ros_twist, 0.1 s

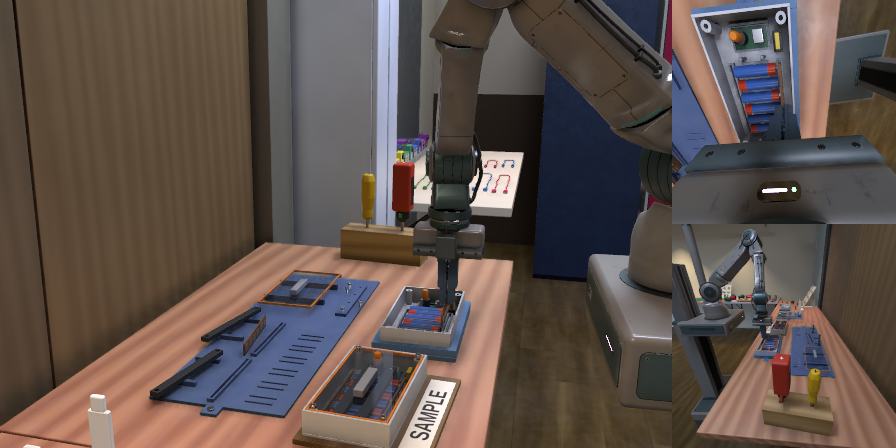R 388 -124 69, -1 0 -100, -100 6 1, 2. Base. Camera 326 1020 470, 21 -95 -24, -98 -21 0

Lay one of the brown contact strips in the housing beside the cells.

twist: {linear: {x: -0.005, y: -0.005, z: -0.053}, angular: {x: 0.00, y: 0.00, z: 0.00}}
gripper: {position: 0.000}
cmd_vel: {linear: {x: 0.000, y: 0.000}, angular: {z: 0.00}}
